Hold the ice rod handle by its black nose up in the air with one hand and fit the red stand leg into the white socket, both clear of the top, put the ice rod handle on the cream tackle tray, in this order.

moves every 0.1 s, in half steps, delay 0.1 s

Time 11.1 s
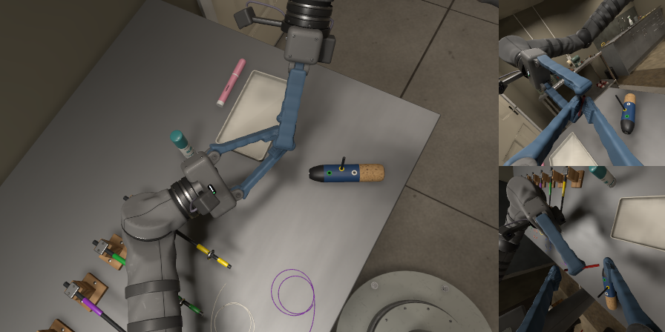C569 R490649315476574437503565576084e587614342 L490648314584505554537569438003e455639197

R530466520519500501468 L431488474481498499500
R535474512535502502500 L423484481462496498500
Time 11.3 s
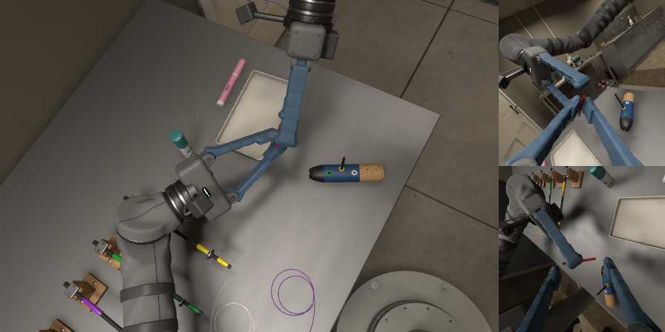C569 R491647316476575439503564577084e587614343 L487648312583505555537568437003e455639196

R539498493554502503500 L430482496446494497500
R539522478567502502500 L437480510432490497500
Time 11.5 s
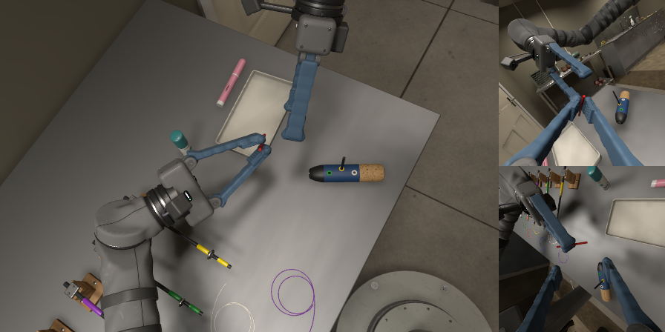C569 R494645317475581447503556583071e591612344 L480646310583510555538561431003e452635195

R538546466573502500500 L439478518425486497500
R534564461573500500500 L441476525422482497500
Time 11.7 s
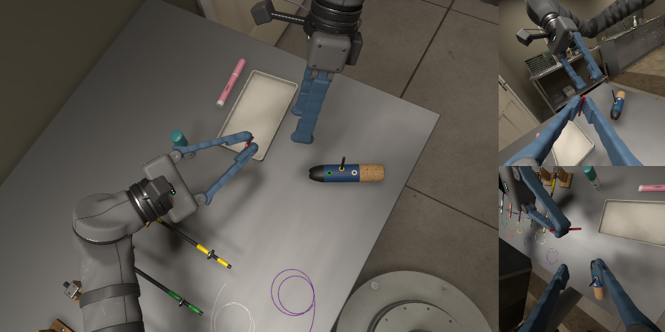C569 R497647315474589464503539592052e594609346 L475645311582520554541546421003e450629197

R529578462569500499500 L446476526426480498500
R526586467557500498500 L449476525433478498500
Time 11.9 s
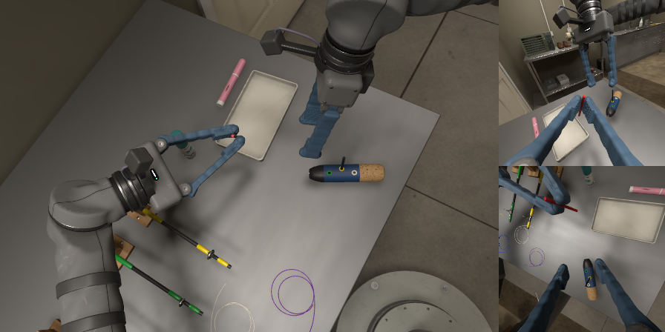C569 R500653312474595483504518598052e596607346 L470643313580530552545527415003e448622200

R517584475543500498500 L454480521446480501500
R511578484 L458484515458484500500
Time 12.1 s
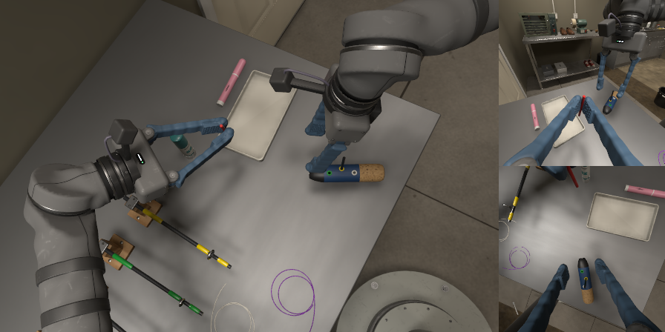C569 R502660309474597499504502600052e594606346 L466641315577540550550511414003e448615204

R507560490 L472488510473490501500
R503536495 L483494503486494500500
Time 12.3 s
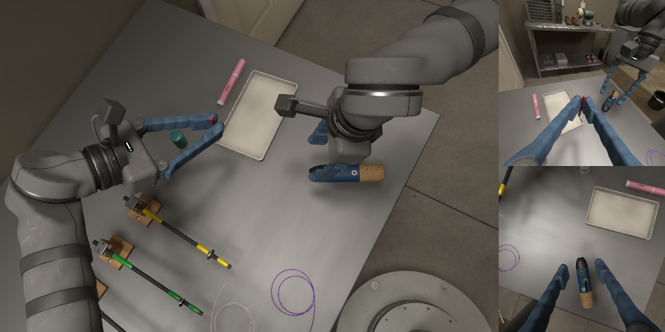C569 R503666308475597506504495600052e592608345 L463640316575545549554501416003e448610208

hold
hold
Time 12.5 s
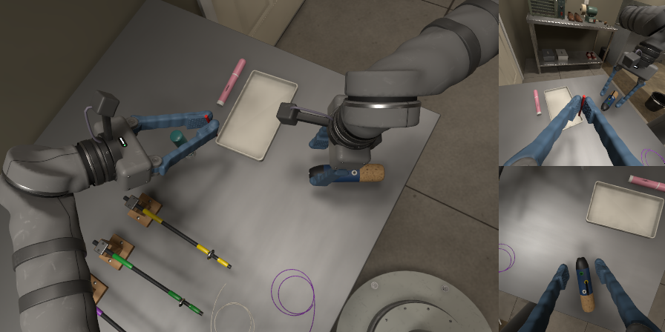C569 R503669308475597506504495600052e592610345 L462639317574547548555498417003e448608209

hold
hold
R500530500
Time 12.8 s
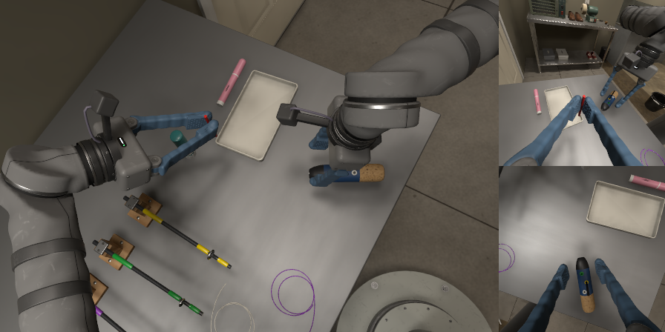C569 R503669308475597506504495600052e592610345 L462639317574547548556498417003e448607209

R497556501
R494576501
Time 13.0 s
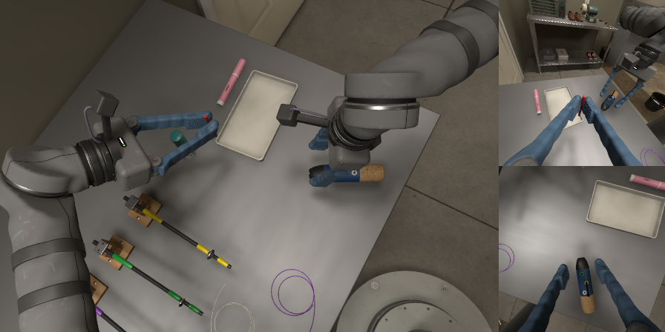C569 R503671308475597506504495600052e592610345 L462639317574547548556498417003e448608209

R492572502
R492560502
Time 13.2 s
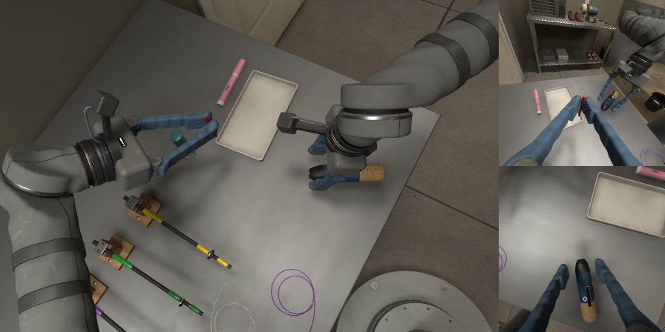C569 R503677308475597506504495600052e592614344 L462639317574547548556498417003e448608209

R492548502
R494530501
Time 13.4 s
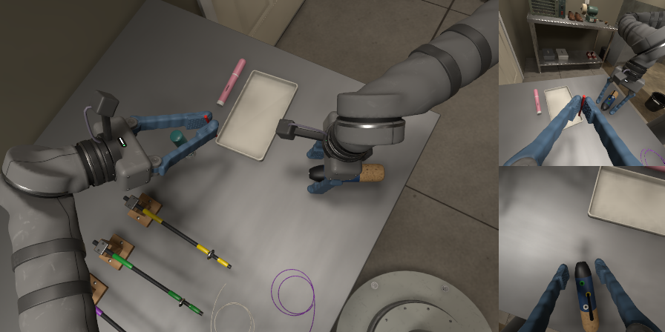C569 R502682308475597506504495600052e592617344 L462639317574547548556498417003e448608209

hold
hold
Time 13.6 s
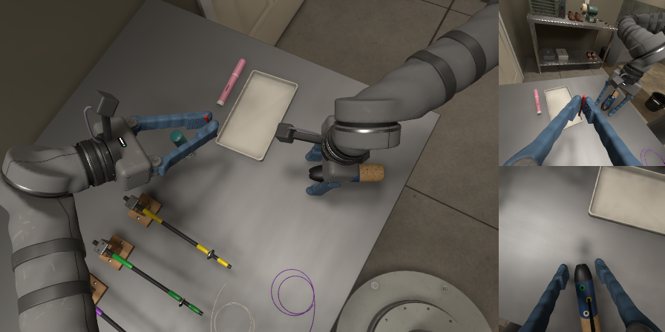C569 R501685308475597506504495600052e591619343 L462639317574547548556498417003e448608209

R500500500502500501460
R500500500500500500460
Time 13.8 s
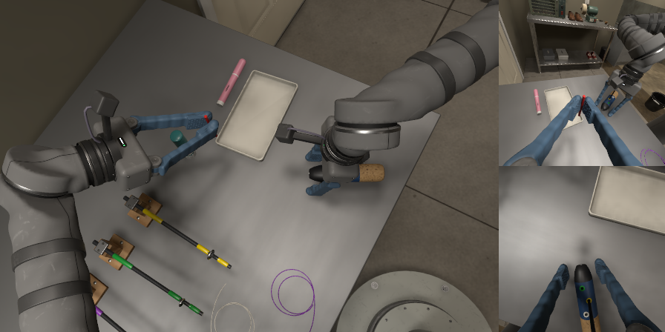C569 R501685308475597506504495600052e592619343 L462639317574547548556498417003e448608209

R500500500500500500460
hold
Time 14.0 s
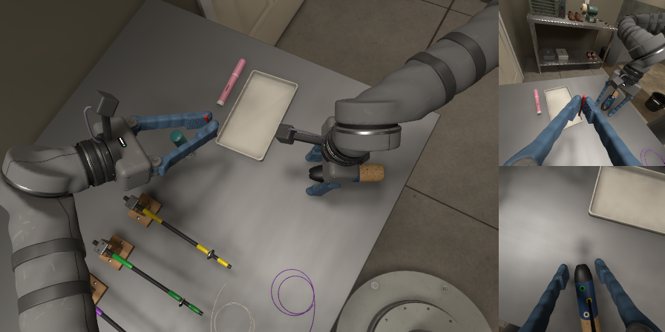C569 R501685308475597506504495600045e592619343 L462639317574547548556498417003e448608209

R499500502500500500466
hold
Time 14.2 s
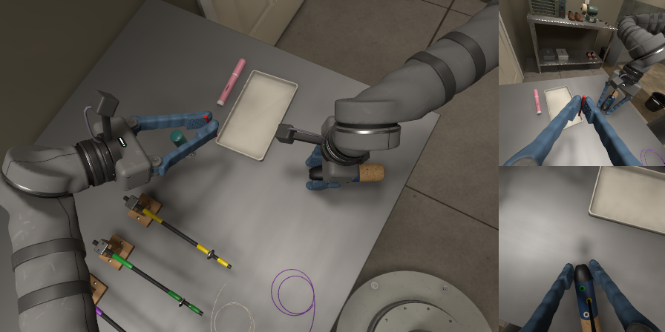C569 R501685308475597506504495600030e592619343 L462639317574547548556498417003e448608209

hold
R500500500
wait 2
R499476502
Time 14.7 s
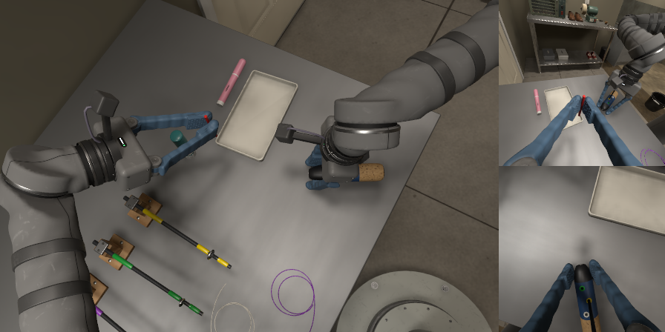C569 R501685308475597506504495600030e591619343 L462639317574547548556498417003e448608209

R497450505500502500500
R488420514500506500500
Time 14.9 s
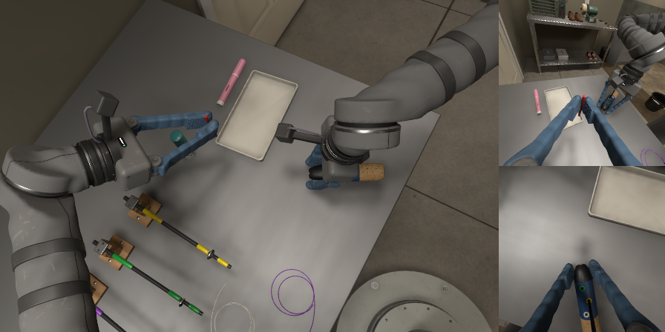C569 R501684308475597506504495600030e591619343 L462639317574547548556498417003e448608209

R481410524499514497500e482454505
R472416534498528496500e470456498
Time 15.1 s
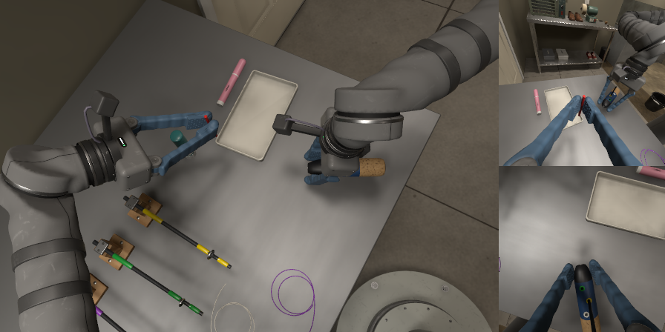C569 R500677309475597506506495600030e591615344 L462639317574547548556498417003e448608209

R466432542495544494500
R460450548495560494500
